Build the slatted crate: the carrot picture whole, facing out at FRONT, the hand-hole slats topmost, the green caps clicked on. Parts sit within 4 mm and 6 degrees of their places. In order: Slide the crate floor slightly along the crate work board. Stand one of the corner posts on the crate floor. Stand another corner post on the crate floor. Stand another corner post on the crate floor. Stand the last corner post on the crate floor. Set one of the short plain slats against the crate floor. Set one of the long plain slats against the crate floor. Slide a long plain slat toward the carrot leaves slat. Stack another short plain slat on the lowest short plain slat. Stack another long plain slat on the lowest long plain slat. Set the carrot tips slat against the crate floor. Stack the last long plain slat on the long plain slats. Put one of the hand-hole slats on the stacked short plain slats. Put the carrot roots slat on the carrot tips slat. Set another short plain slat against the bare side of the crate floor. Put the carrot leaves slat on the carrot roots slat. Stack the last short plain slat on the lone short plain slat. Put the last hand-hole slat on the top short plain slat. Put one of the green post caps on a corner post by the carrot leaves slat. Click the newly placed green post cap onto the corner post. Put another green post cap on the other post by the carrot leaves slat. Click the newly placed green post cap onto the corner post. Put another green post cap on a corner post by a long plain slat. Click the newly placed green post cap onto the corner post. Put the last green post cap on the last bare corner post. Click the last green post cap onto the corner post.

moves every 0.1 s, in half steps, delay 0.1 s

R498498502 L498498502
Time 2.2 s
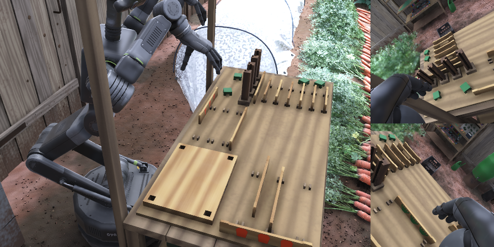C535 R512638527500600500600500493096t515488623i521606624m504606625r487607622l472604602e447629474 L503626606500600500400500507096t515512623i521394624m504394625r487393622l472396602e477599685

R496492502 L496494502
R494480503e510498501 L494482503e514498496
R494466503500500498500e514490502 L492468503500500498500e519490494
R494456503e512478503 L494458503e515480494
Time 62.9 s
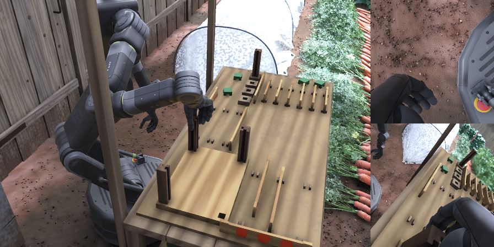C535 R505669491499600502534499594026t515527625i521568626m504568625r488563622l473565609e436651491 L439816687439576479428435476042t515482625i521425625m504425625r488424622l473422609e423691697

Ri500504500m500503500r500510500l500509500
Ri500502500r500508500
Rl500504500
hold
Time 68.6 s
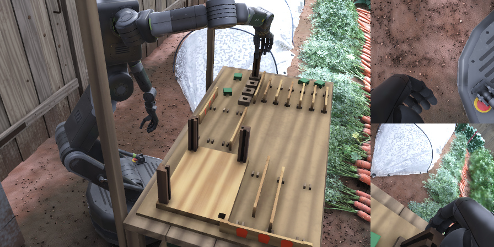C535 R580668623500600500535500593024t515526625i521564626m504565626r488561622l472564609e528596542 L439816688439576478428435476042t515482625i521425625m504425625r488424622l473422609e422691697

Rt501515496i499493498m500497499
R498498500i499492498m501495499r500499500l500499500
Ri499491498
hold
Rm500495498
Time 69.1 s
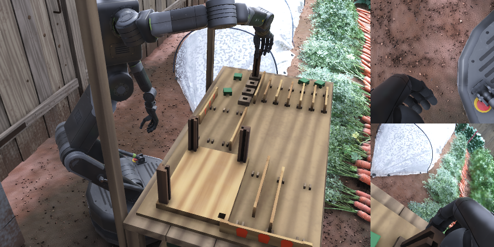C535 R580668623500600500535500593021t515529624i521565626m504565626r488559622l472561609e528596542 L439816688439576478428435476042t515482625i521425625m504425625r488424622l473422609e422691697

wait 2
R498498498
R496498498
R496498498
hold
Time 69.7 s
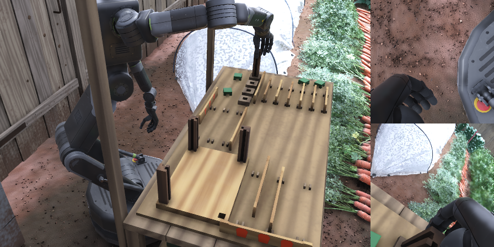C535 R580668623500600500535500594021t515528624i521565626m504565625r488558622l472561609e528596542 L439816688439576478428435476042t515482625i521425625m504425625r488424622l473422609e422691697

hold
R498482500
R498464500
R498444500
R496436496500502500500
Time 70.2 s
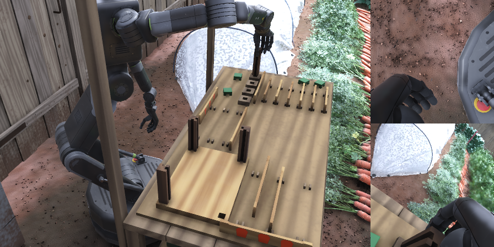C535 R580665623500600500535500594021t515528624i521564626m504565625r488558622l472561609e528595541 L439816688439576478428435476042t515482625i521425625m504425625r488424622l473422609e422691697

R490448483500504500500
R482466468500508500500e478472466
R471482443500514500500e468470447
R461492422500518500500
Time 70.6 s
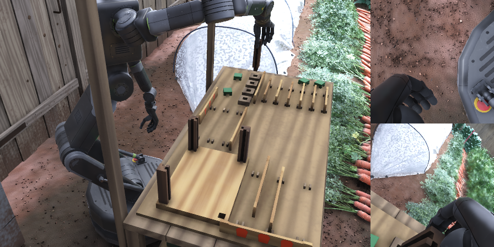C535 R578655619500600500539500592021t515529624i521565626m504565625r488558622l472561609e524589537 L439816688439576478428435476042t515482625i521425625m504425625r488424622l473422609e423691697

R451498403500522500500
R446498393500524500500
R443498388498526500500
R443498390498526500500
